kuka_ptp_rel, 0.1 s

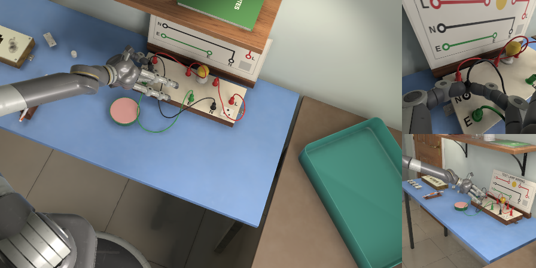R joints -49 94 -70 103 125 14 53, 732 -209 81, 56 -67 -49, -76 -65 2, 6, tips 0 -18 157, 30 127 155, 0 11 160, -30 126 156. Torso joints 764. Base. Camera -126 -244 1410, 42 -9 -90, 1 -99 11

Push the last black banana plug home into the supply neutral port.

PTP_REL {A1 -0.03, A2 0.61, A3 0.04, A4 -0.16, A5 0.36, A6 0.11, A7 0.16}
GRIP(0.0)
